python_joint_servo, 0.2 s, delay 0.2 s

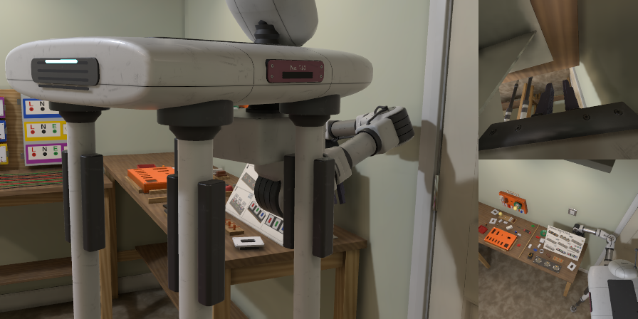R joints 17 111 -102 88 -67 108 2, 696 158 962, -21 -42 -89, 91 -41 -2, 19. Torso joints 610. Base. Camera -620 -678 1348, 72 68 -17, 69 -72 1
arm.servo_j([0.295, 1.932, -1.772, 1.541, -1.167, 1.877, 0.030])
arm.gripper.move(0.019)
torso.move(0.610)
base.move(0.000, 0.000, 0.000)

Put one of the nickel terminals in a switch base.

arm.servo_j([0.092, 1.897, -1.852, 1.306, -1.143, 1.918, -0.086])
torso.move(0.608)
